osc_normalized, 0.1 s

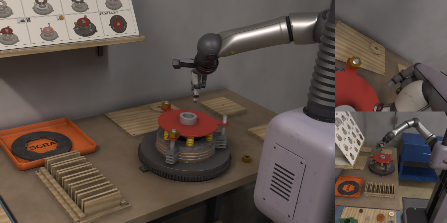R 575 -194 177, 1 0 -100, 82 -57 1, 22, tips 12 15 105, 13 63 106, 5 36 62, -8 34 56. Base. Camera -336 640 676, 71 -57 -41, -60 -80 8

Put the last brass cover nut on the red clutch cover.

[-0.119, -0.081, 0.001, -0.006, 0.002, 0.015, 0.42, 0.000, 0.000, 0.000, 0.000, 0.000, 0.000, 0.000, 0.000, 0.000, 0.000, 0.000, 0.000, 0.000, 0.000, 0.000]
